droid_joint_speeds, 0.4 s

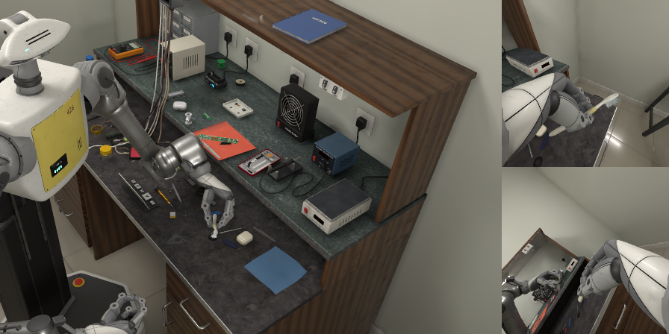R joints -16 45 5 122 123 -39 18, 452 -256 250, 0 100 0, 100 0 0, 0, tips 19 45 122, 20 58 123, 7 47 74, -11 45 66. L joints 23 16 -32 132 12 -96 77, 553 49 256, 8 -55 -83, -97 -25 7, 6, tips 17 -38 134, 25 -61 135, 7 -60 135, -12 -60 131. Torso joints 772. Base. Camera 866 -952 1341, -17 75 -63, 95 29 9

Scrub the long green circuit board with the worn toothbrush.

[0.00, 0.00, 0.00, 0.00, 0.00, 0.00, 0.00, 1.00, 0.000, 0.000, 0.000, 0.000, 0.000, 0.000, 0.000, 0.000, 0.000, 0.000, 0.000, 0.000, -0.01, 0.01, 0.01, 0.00, 0.01, 0.01, -0.01, 1.00, 0.000, 0.000, 0.000, 0.000, 0.000, 0.000, 0.000, 0.000, 0.000, 0.000, 0.000, 0.000, 0.000, 0.000, 0.000, 0.000]
